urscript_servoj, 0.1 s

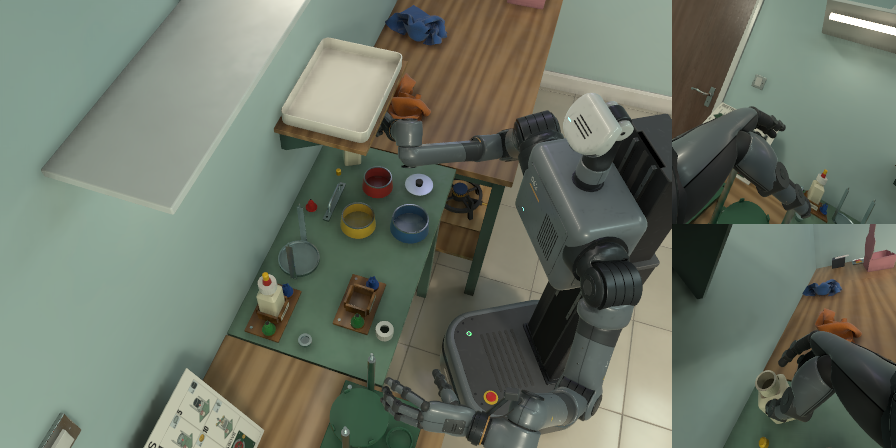R joints -15 35 8 125 -14 -92 138, 440 -544 145, 70 -28 -65, -46 -88 -12, 34, tips 17 11 124, 27 80 125, 6 44 75, -13 40 67. L joints 7 25 38 124 86 -72 30, 525 332 338, 32 -89 -31, -91 -20 -36, 96, tips 17 13 122, 29 -106 123, 6 -107 125, -18 -107 121. Torso joints 593. Base. Camera 734 793 1564, -9 -58 -81, -98 19 -3
servoj([-0.2678, 0.6160, 0.1341, 2.1756, -0.2375, -1.6079, 2.4058]) # right
rq_move(164) # right
set_thumb([0.017, 0.011, 0.124]) # right
set_index([0.027, 0.080, 0.125]) # right
set_middle([0.006, 0.044, 0.075]) # right
set_ring([-0.013, 0.040, 0.067]) # right
servoj([0.1227, 0.4281, 0.6587, 2.1676, 1.4945, -1.2523, 0.5164]) # left
rq_move(0) # left
set_thumb([0.017, 0.013, 0.122]) # left
set_index([0.029, -0.106, 0.123]) # left
set_middle([0.006, -0.107, 0.125]) # left
set_ring([-0.018, -0.107, 0.121]) # left
set_torso([0.593])
set_base([0.000, 0.000, 0.0000])

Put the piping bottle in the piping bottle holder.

servoj([-0.2308, 0.6204, 0.1275, 2.0950, -0.2365, -1.5621, 2.4131]) # right
rq_move(169) # right
set_thumb([0.017, 0.014, 0.124]) # right
set_index([0.027, 0.076, 0.125]) # right
set_middle([0.006, 0.044, 0.074]) # right
set_ring([-0.013, 0.040, 0.066]) # right
servoj([0.1224, 0.4281, 0.6599, 2.1675, 1.4957, -1.2528, 0.5159]) # left
set_base([0.000, 0.000, -0.0002])
